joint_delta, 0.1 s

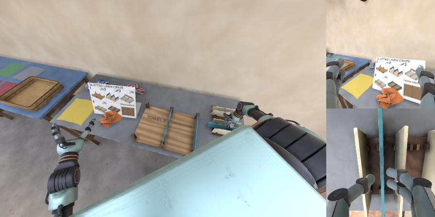R joints -14 55 55 69 -59 3, 260 -670 110, 0 1 -100, 80 -60 -1, 21, tips 0 -19 145, 12 19 147, -12 19 147. L joints -25 15 128 1 -15 92, 509 249 434, 99 -11 -5, -11 -98 -17, 126, tips 0 75 145, 12 -74 147, -12 -74 147. Torso joints 931. Base. Head -25 55. Camera 116 -32 903, 52 -24 -82, -42 -91 0

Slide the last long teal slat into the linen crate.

R519493448505513465501t500499500i500500500m500500500 L500500500499500502500 E501500
